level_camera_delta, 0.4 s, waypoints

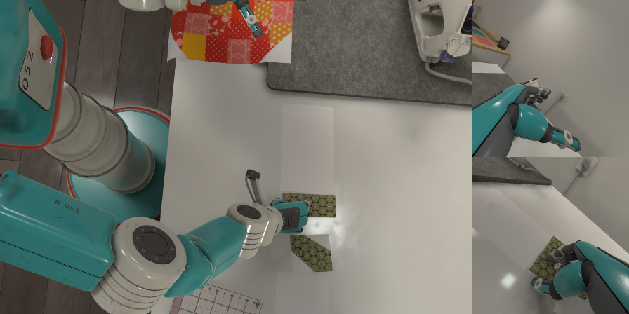R 87 834 65, 0 95 31, 100 1 -4, 16, tips 10 13 82, 10 49 82, 4 29 49, -7 27 44, -14 26 39. L 48 515 254, 70 -6 -71, -71 -7 -70, 63, tips 10 8 81, 14 -69 82, 3 -70 83, -8 -70 80, -19 -69 68. Camera 845, 0 99 17, 100 0 0

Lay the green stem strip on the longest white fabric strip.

R499503500t500500500i500500500m500500500r499500500l500500499 L500500500500500500500
